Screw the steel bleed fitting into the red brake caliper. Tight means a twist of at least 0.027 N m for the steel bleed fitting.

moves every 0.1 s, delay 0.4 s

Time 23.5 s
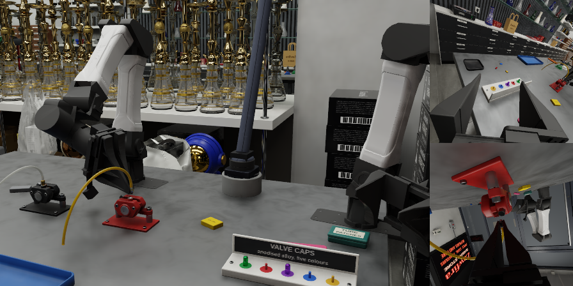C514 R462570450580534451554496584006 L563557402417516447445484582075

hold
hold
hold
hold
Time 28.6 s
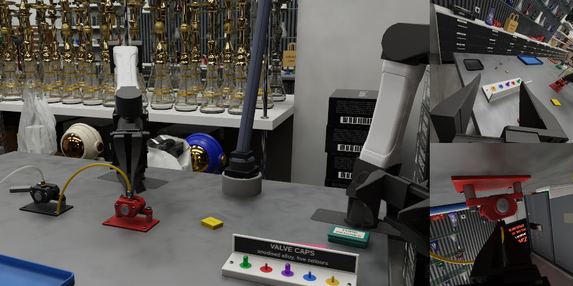C514 R460571448515535407599499516006 L563557402417516447445484582075

hold
hold
hold
hold
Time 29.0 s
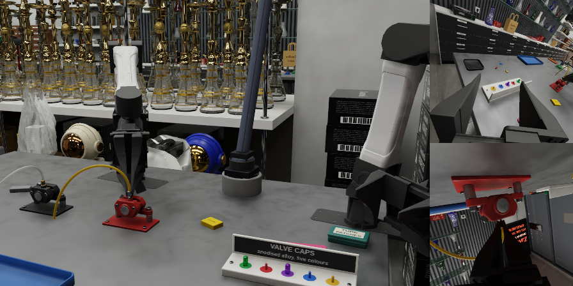C514 R460571448515535407599499516006 L563557402417516447445484582075

hold
hold
R503496499499495500500
R503494500498491500500
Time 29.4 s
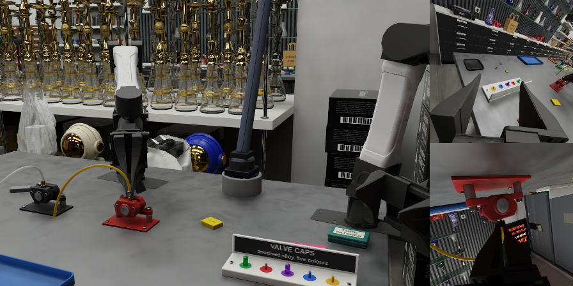C514 R460571448515535407599499516006 L563557402417516447445484582075

R503493500498487499500
R502493500499486497500
R501494500500485497500
R501496500500484497500
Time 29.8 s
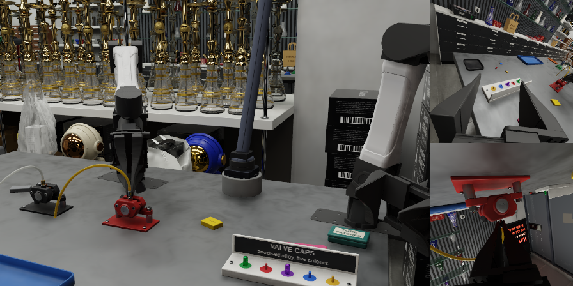C514 R461571448517535408598500519006 L563557402417516447445484582075

R502496500500484497500
R502496500499484496500
R501495499499484497500
R500495498498484497500
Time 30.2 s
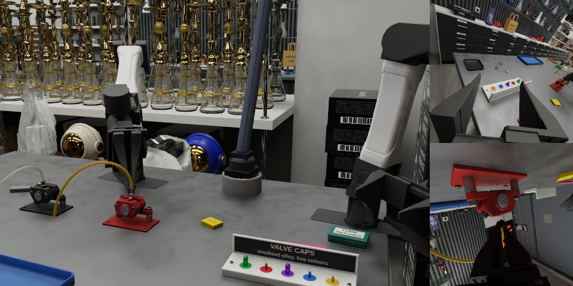C514 R462569449533534412593501536006 L563557402417516447445484582075

R501495498498484498500
R501496499498484498500
R501496500499487498500
R500497499499491498500
